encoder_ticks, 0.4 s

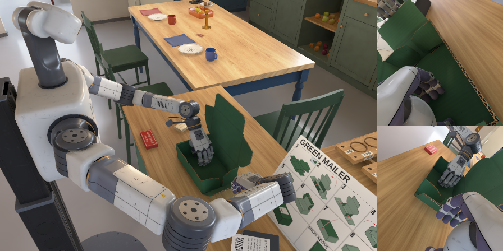R joints 81 60 -99 78 138 -68 -93, 524 -299 895, -1 16 -99, -7 98 16, 50, tips 15 14 124, 21 79 125, 4 79 125, -12 80 122, -27 82 110. L joints 44 27 -60 89 74 -64 -41, 504 26 797, 0 0 -100, -7 100 0, 43, tips 15 -18 123, 21 -77 125, 4 -76 125, -12 -77 121, -28 -79 110. Torso joints 699. Base. Camera 123 -854 1700, 29 74 -60, 93 -38 -2
2969,2731,919,2935,3621,1279,986,50,15,14,124,21,79,125,4,79,125,-12,80,122,-27,82,110,2551,2358,1370,3062,2887,1320,1577,43,15,-18,123,21,-77,125,4,-76,125,-12,-77,121,-28,-79,110,699,0,0,2048

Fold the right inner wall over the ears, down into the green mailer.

2849,2705,1020,2895,3723,1264,911,50,15,14,125,21,79,125,4,79,125,-12,79,122,-27,82,110,2545,2357,1366,3050,2886,1323,1567,40,15,-20,124,21,-75,125,4,-76,125,-12,-77,121,-28,-79,110,698,0,0,2048
